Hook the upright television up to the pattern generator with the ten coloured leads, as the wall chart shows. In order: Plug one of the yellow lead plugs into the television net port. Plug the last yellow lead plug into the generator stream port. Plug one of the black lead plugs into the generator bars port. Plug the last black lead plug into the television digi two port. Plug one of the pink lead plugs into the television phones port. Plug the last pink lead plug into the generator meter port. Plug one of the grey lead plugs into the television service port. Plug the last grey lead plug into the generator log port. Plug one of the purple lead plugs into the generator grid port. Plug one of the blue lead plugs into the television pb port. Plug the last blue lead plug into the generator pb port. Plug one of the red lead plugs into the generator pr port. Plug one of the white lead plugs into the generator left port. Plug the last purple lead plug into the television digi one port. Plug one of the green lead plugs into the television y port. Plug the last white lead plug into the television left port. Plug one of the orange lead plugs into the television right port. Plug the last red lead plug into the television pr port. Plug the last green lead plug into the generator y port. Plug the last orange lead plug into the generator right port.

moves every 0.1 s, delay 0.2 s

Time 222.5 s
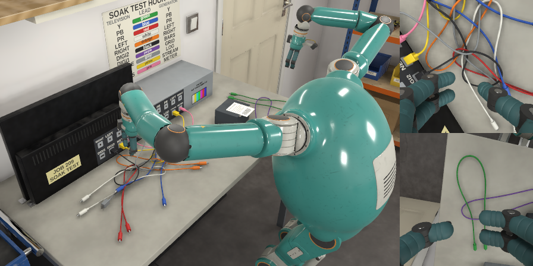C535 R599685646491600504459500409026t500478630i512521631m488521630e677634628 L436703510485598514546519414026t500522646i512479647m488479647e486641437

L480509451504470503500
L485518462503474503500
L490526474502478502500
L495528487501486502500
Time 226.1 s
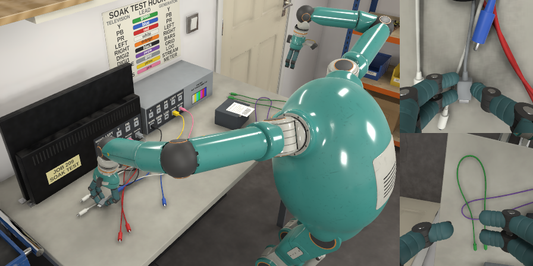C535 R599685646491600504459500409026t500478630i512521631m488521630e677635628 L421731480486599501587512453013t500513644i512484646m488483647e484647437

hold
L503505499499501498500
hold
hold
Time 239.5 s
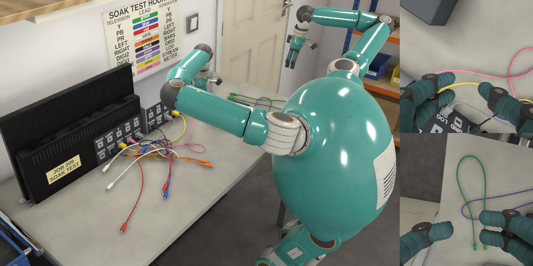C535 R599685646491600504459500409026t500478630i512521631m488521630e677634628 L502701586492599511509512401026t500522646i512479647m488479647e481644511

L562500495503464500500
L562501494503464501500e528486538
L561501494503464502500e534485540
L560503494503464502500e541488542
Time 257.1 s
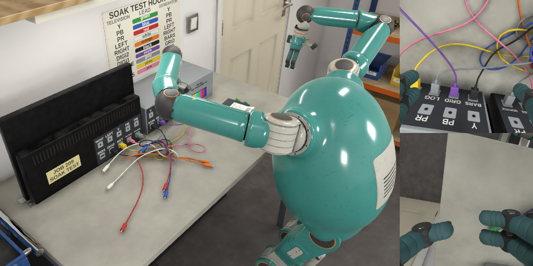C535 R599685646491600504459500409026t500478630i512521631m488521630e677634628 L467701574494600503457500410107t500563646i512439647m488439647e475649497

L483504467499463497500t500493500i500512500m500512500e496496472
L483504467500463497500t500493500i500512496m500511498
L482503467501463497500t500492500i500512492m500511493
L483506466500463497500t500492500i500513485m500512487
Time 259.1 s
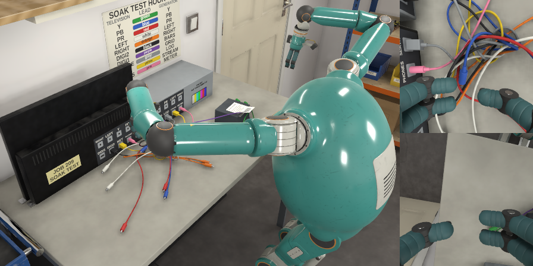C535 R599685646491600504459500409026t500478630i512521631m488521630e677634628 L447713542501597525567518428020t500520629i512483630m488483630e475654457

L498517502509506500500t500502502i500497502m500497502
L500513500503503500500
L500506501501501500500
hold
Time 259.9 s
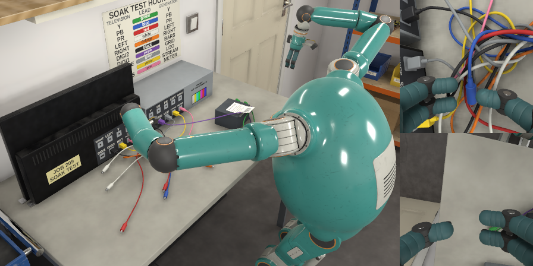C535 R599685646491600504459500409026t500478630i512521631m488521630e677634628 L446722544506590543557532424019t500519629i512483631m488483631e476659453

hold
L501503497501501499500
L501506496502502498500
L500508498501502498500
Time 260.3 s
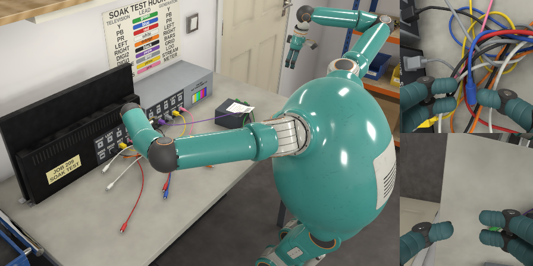C535 R599685646491600504459500409026t500478630i512521631m488521630e677634628 L446722544506590543557532424019t500519629i512483631m488483631e476659453

L500509502e499501503
L501509504
L501507504
hold
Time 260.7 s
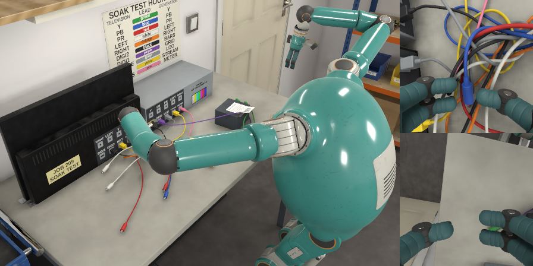C535 R599685646491600504459500409026t500478630i512521631m488521630e677634628 L447725544509589544556532423019t500519629i512482631m488483631e476660454

hold
hold
hold
hold
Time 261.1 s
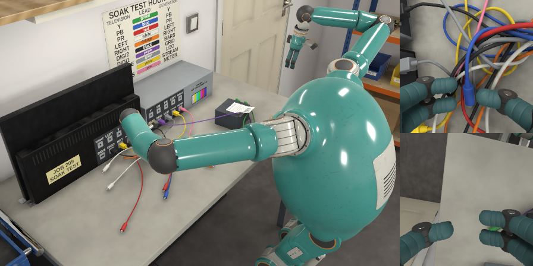C535 R599685646491600504459500409026t500478630i512521631m488521630e677634628 L447727544509589544556532423019t500519629i512482631m488483631e476661454

hold
hold
L501505499501502498500
L501510499503504496500
L501512501504504495500
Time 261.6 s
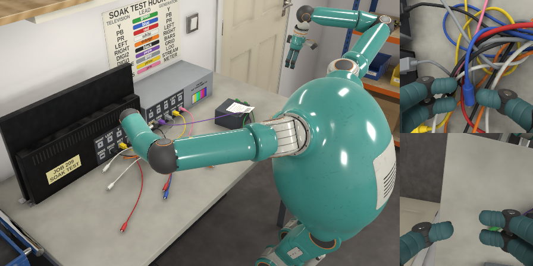C535 R599685646491600504459500409026t500478630i512521631m488521630e677634628 L447727544510589544556532423019t500519629i512482631m488483631e476661454

L501509503503504496500
hold
L501502501501501499500
hold
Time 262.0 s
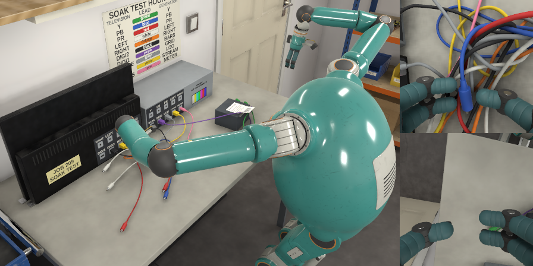C535 R599685646491600504459500409026t500478630i512521631m488521630e677634628 L448731545518586547553532421019t500519629i512482631m488483631e475665456

hold
hold
L501499501501500499500
L501497501501501498500t500496501i500505500m500504500
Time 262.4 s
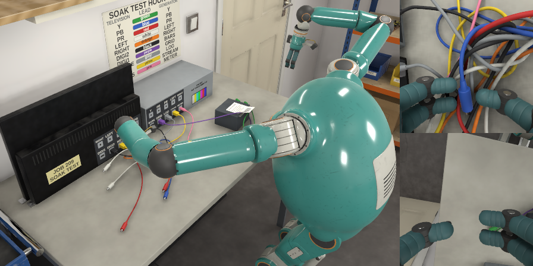C535 R599685646491600504459500409026t500478630i512521631m488521630e677634628 L448731545519586548553532421019t500519629i512482631m488483631e475665455

L501498501t500495500m500505500
Li500505500m500505500
Lt500496500i500505500m500505500
Lt500502500i500505500m500506500
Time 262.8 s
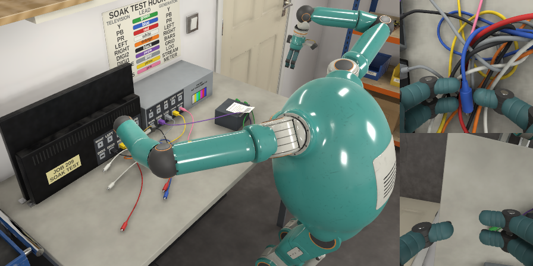C535 R599685646491600504459500409026t500478630i512521631m488521630e677634628 L448730545521585548553532421012t500515630i512486631m488486631e475666456

Lt500502500i500505500m500506499
Li500500499m500507499
Lm500506499
Lm500506499
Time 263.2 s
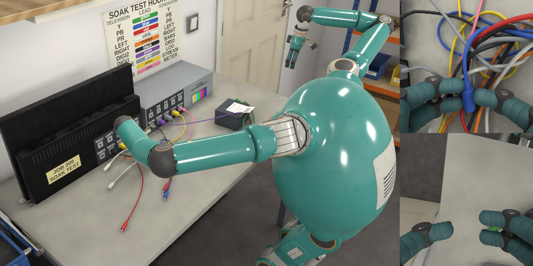C535 R599685646491600504459500409026t500478630i512521631m488521630e677634628 L448730545521585548553532421009t500517630i512490631m488490632e475666456

Li500499500m500507499
Lt500497499i500501500m500503498
Lt500493497i500504499m500505496
Lt500490496i500506498m500507495
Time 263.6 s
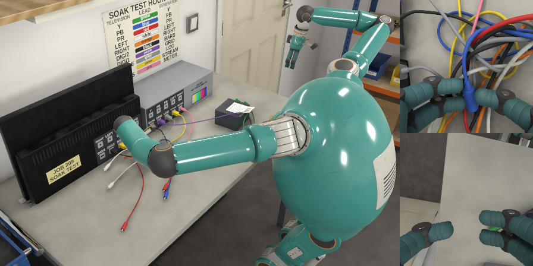C535 R599685646491600504459500409026t500478630i512521631m488521630e677634628 L448730545521585548553532421009t500517630i512489630m488493633e475666456

Lt500491495i500506497m500508494
hold
Lt500491495i500506497
Lm500509495
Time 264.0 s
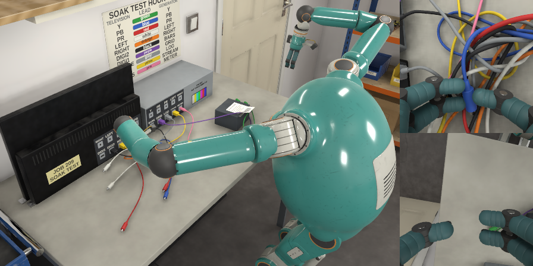C535 R599685646491600504459500409026t500478630i512521631m488521630e677634628 L448730545521585548553532421006t500515629i512491630m488492632e475666456

hold
hold
L500491500t500488493i500508496m500512493
L500482500500501500500t500487492i500509495m500513492
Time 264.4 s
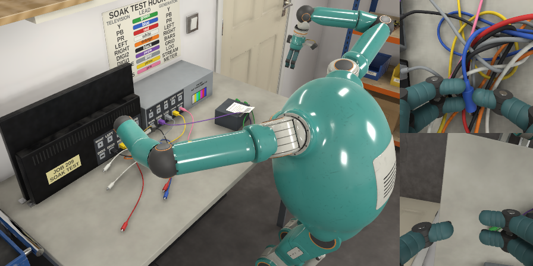C535 R599685646491600504459500409026t500478630i512521631m488521630e677634628 L448730545521585548553532421006t500515629i512491630m488492632e475666456

L500477500498506501500
L501478500495513502500t500486492
L501480501493520504500
L501484501491525506500m500513492
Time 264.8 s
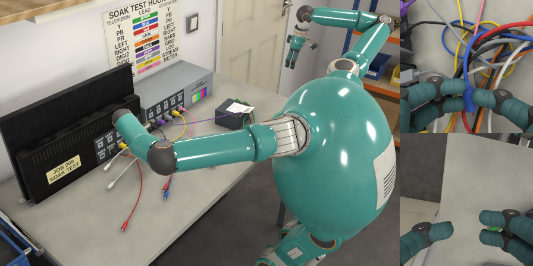C535 R599685646491600504459500409026t500478630i512521631m488521630e677634628 L448722545524587543545530416005t500514629i512492629m488492632e475662458

L501487500491527508500e495490528
L501486500492527509500
L500486500493527510500
L500486500494528511500
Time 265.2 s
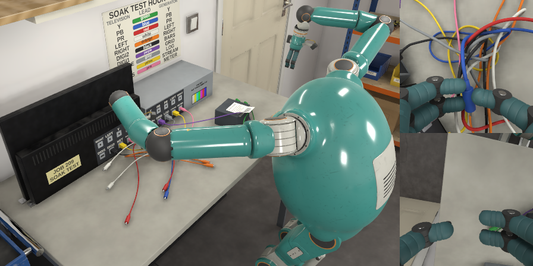C535 R599685646491600504459500409026t500478630i512521631m488521630e677634628 L449715544527594522507521403005t500514630i512491630m488492632e473659469

L500486500495528511500
L500486501496528512500
L500485501498528512500
L499487502499528512500e501488502
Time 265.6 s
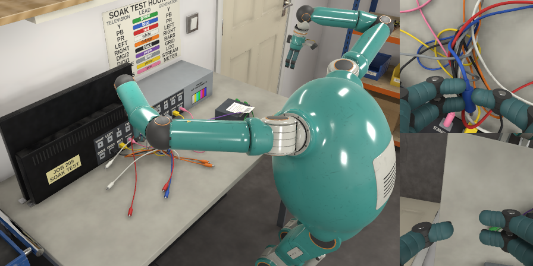C535 R599685646491600504459500409026t500478630i512521631m488521630e677634628 L448709544517598505464512408005t500514630i512491630m488492632e472655475

L497494505500528512500
L494503508501527512500
L489512512501519508500
L484519514501510504500
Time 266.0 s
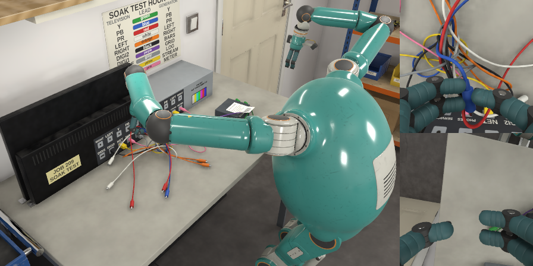C535 R599685646491600504459500409026t500478630i512521631m488521630e677634628 L446707546501600501428502430005t500514630i512491630m488492632e472652476

L484520514
L487517511
L492510506
hold
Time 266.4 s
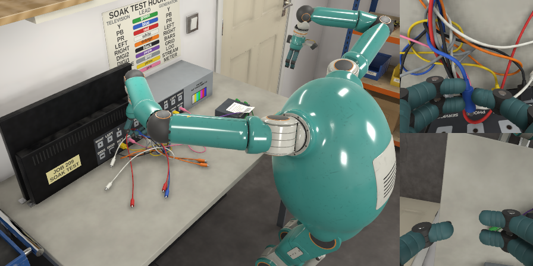C535 R599685646491600504459500409026t500478630i512521631m488521630e677634628 L440714552499600502422500437005t500514630i512491630m488492632e472657483

L500500500501500501500
hold
hold
hold
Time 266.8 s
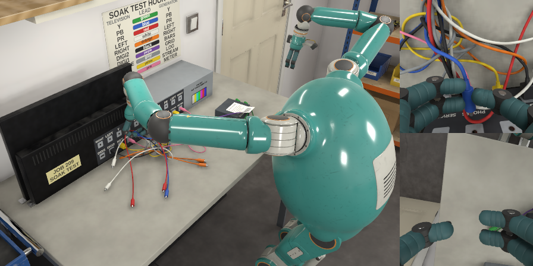C535 R599685646491600504459500409026t500478630i512521631m488521630e677634628 L439715552498600503422500437005t500514630i512491630m488492632e472657483

hold
hold
L500500500
hold
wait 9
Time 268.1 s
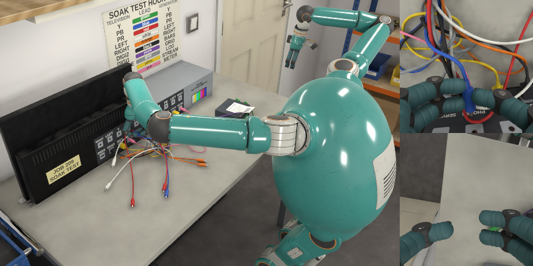C535 R599685646491600504459500409026t500478630i512521631m488521630e677634628 L439715552498600503422500437005t500514630i512491630m488492632e472657483

L496499503501500501500
L493499507502500502500
L491499508503499502500
L491499508503499502500
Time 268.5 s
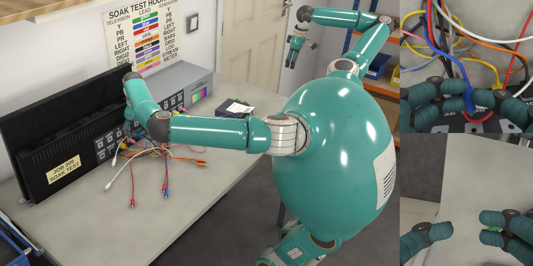C535 R599685646491600504459500409026t500478630i512521631m488521630e677634628 L438715553497600504422500437005t500514630i512491630m488492632e472657484

L492500506
L494500504
L495500503
L496500503
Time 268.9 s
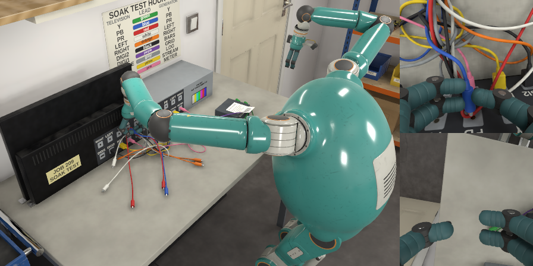C535 R599685646491600504459500409026t500478630i512521631m488521630e677634628 L435715556495600506423500437005t500514630i512491630m488492632e472658487

L495501503
L495501503
L496500503
L497499503
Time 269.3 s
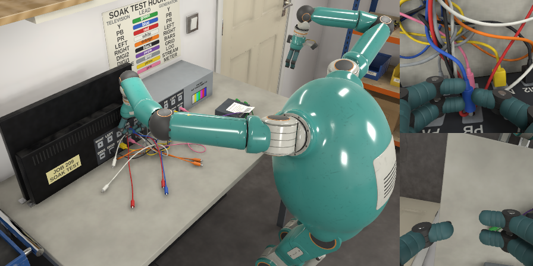C535 R599685646491600504459500409026t500478630i512521631m488521630e677634628 L434715557495600506423500436005t500514630i512491630m488492632e473658488

hold
hold
hold
hold
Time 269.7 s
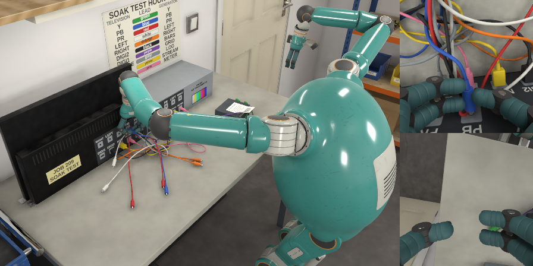C535 R599685646491600504459500409026t500478630i512521631m488521630e677634628 L434715557495600506423500436005t500514630i512491630m488492632e473658489

hold
hold
hold
hold
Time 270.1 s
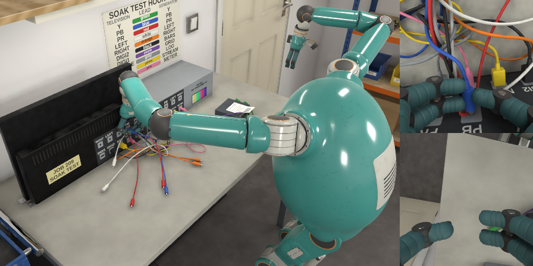C535 R599685646491600504459500409026t500478630i512521631m488521630e677634628 L433715557495600506423500436005t500514630i512491630m488492632e473658489

hold
L497499503
L496498504t500486490i500511494m500515491
L495498505501500501500
L493498506502500502500t500485490
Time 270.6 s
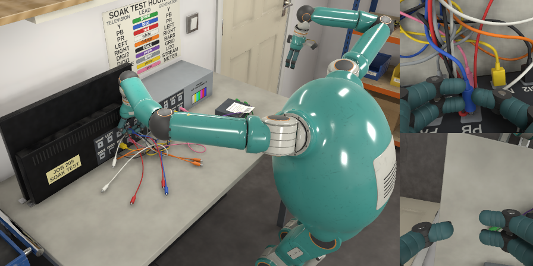C535 R599685646491600504459500409026t500478630i512521631m488521630e677634628 L433715557495600506423500436005t500514630i512491630m488492632e473658489

L492498507503500502500
L491498508503500502500
L491498509503500502500
L490498509
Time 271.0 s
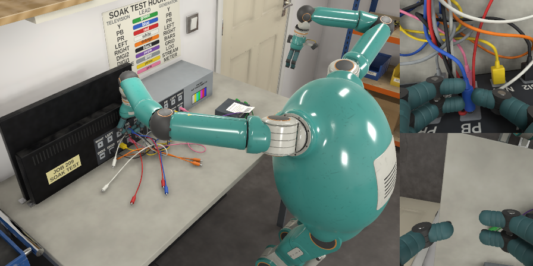C535 R599685646491599504459500409026t500478630i512521631m488521630e677634628 L433715557494600508423500436005t500513630i512491630m488492632e473659489

L490498509
hold
hold
hold
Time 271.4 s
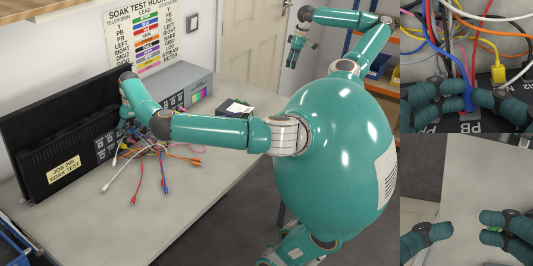C535 R599685645491599504459500409026t500478630i512521631m488521630e677634628 L433715557493599509423500437005t500513630i512491630m488492632e473659488

hold
hold
hold
hold
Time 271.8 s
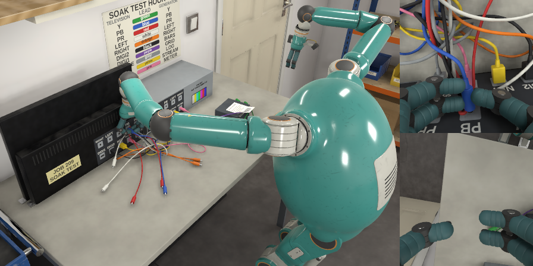C535 R599685646491599504459500409026t500478630i512521631m488521630e677634628 L433715557493599509423500437005t500513630i512491630m488492632e473659488

hold
hold
hold
hold
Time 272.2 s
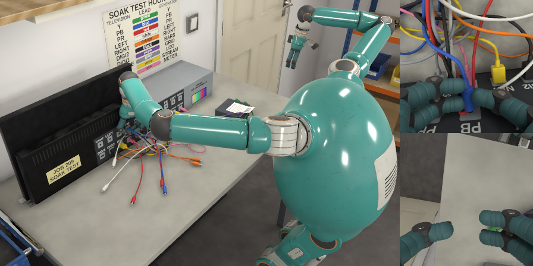C535 R599685646491599504459500409026t500478630i512521631m488521630e677634628 L433715557493599509423500436005t500513630i512491630m488492632e473659488

hold
hold
hold
hold
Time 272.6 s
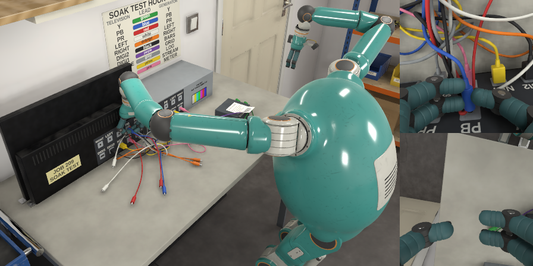C535 R599685646491599504459500409026t500478630i512521631m488521630e677634628 L433715557493599509423500436005t500513630i512491630m488492632e473659488

hold
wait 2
L494499506
L498500502t500486491
L499500501t500490493i500507496m500510493
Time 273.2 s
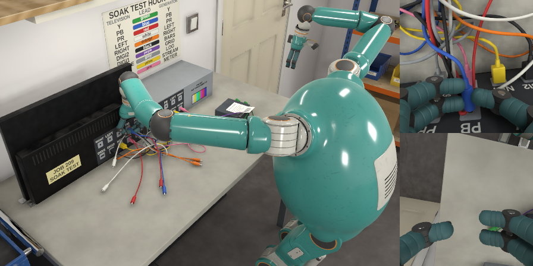C535 R599685646491599504459500409026t500478630i512521631m488521630e677634628 L433715557493599509423500436005t500513630i512491630m488492632e472659488

L499500501t500496497i500501499m500502496e500496499
L500499501t500508501i500488501m500488498
L500499501t500510501i500487501m500486498
Lt500511502i500486501m500486499
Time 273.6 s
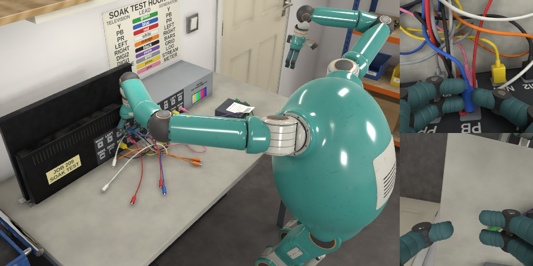C535 R599685646491600504459500409026t500478630i512521631m488521630e677634628 L433715557492599510423500436006t500514629i512490630m488491632e472658486

L501500500t500505499i500494500m500493500
Lt500501499i500499500m500498500
Lt500499499m500501500
hold
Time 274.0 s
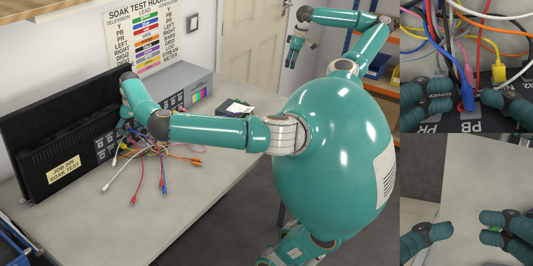C535 R599685646491600504459500409026t500478630i512521631m488521630e677634628 L433715557492599510423500437029t500524630i512477631m488477630e472657486

hold
L500496499499494499500
L500493499498488498500
L498493499498486498500
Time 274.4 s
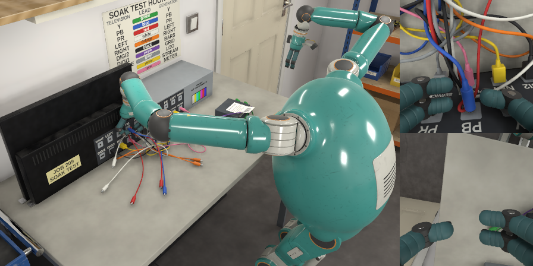C535 R599685646491600504459500409026t500478630i512521631m488521630e677634628 L433715557492599509425500434027t500523630i512478630m488478630e472657486

L496497498498488498500
L495500498499492499500
L498504498
L499508499
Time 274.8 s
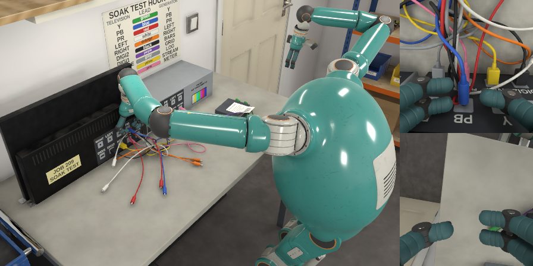C535 R599685646491600504459500409026t500478630i512521631m488521630e677634628 L432713556493600505437500422027t500523630i512478630m488478630e473656489

L500511499
L500512500
L500512500
L500510501
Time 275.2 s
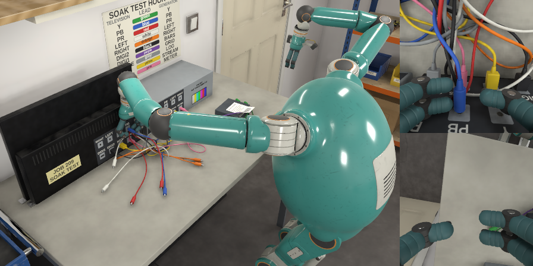C535 R599685646491600504459500409026t500478630i512521631m488521630e677634628 L431717556493600505438500422027t500523630i512478630m488478630e473658488

L501507501
L503499501
L504492500
L504486499
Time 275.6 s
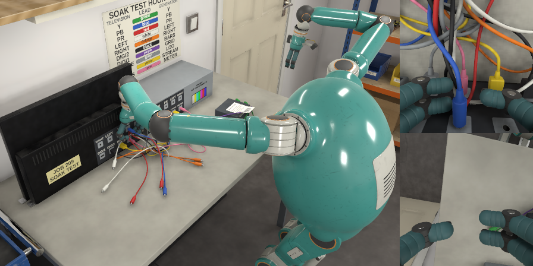C535 R599685646491600504459500409026t500478630i512521631m488521630e677634628 L432720556493600505437500422027t500523630i512478630m488478630e473660489

L504485499
L502490500
hold
hold
